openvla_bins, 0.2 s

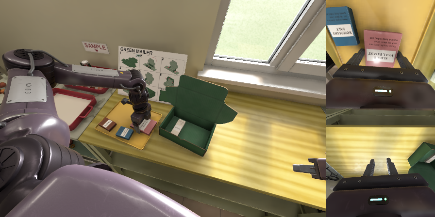R 427 183 393, 6 36 93, -99 -13 11, 35. L -106 84 719, 0 66 75, 46 -67 59, 96. Base. Head 30 49. Camera 1476, 0 -66 -75

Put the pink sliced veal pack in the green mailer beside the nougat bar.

128 128 128 128 128 128 81 128 128 128 129 128 128 218 128 128 128 128 128
